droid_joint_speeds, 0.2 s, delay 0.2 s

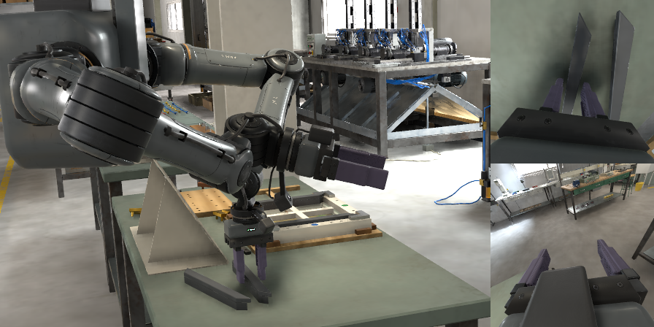R joints 91 60 -120 137 37 -73 69, 536 -202 330, 97 0 -26, 0 -100 0, 94. L joints 84 34 -122 128 -64 -26 -66, 273 161 29, 0 0 -100, -91 -41 0, 36. Torso joints 522. Base. Camera 508 -1308 575, -15 97 -20, 99 14 -6

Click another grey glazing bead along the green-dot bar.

[0.00, -0.01, -0.01, 0.00, 0.01, 0.00, 0.00, 0.00, 0.00, 0.00, 0.00, 0.00, 0.00, 0.00, 0.00, 1.00, 0.000, 0.000, 0.000, 0.00]
